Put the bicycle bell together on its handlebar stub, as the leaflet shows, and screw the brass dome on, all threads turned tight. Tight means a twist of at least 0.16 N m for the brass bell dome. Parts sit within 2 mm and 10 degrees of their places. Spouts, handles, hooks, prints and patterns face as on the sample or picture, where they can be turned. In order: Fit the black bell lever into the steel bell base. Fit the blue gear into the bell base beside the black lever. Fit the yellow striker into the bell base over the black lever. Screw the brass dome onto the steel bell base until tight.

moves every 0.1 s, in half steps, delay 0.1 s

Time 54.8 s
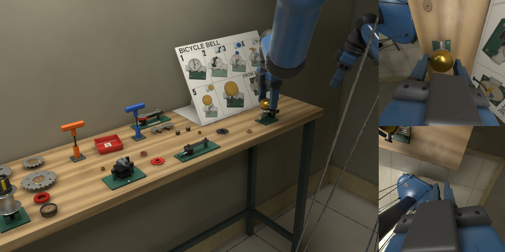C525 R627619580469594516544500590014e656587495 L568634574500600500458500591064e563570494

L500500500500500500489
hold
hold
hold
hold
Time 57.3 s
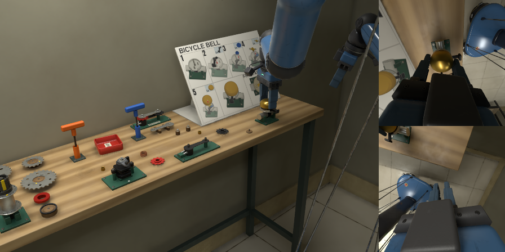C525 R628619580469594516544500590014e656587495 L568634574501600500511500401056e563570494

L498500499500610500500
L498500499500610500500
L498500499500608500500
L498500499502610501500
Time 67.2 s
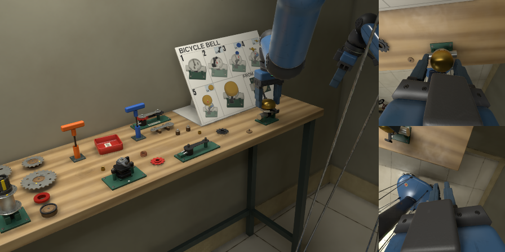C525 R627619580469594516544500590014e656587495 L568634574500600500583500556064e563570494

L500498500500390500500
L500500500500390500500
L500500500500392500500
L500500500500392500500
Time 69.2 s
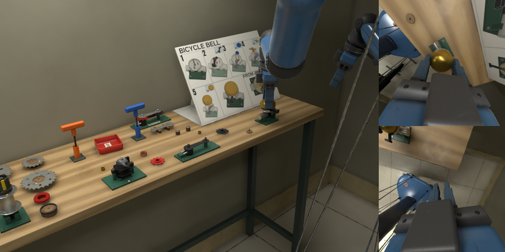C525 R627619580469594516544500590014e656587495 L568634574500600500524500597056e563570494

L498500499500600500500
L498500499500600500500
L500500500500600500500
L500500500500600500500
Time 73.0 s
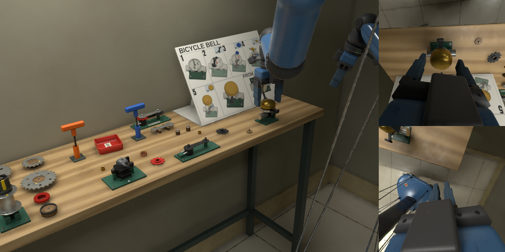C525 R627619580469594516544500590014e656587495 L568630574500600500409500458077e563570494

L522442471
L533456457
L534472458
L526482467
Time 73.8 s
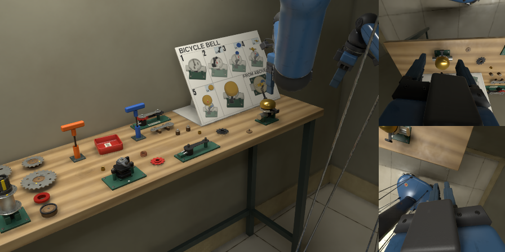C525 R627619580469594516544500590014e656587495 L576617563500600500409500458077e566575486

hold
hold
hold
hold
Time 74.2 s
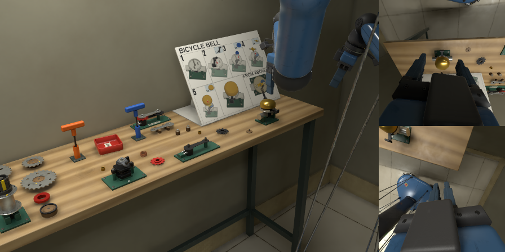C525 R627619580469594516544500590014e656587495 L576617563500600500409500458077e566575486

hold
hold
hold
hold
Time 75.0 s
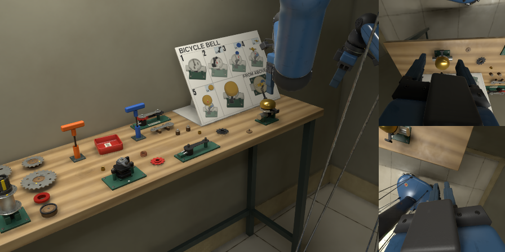C525 R627619580469594516544500590014e656587495 L576617563500600500409500458077e566575486

done
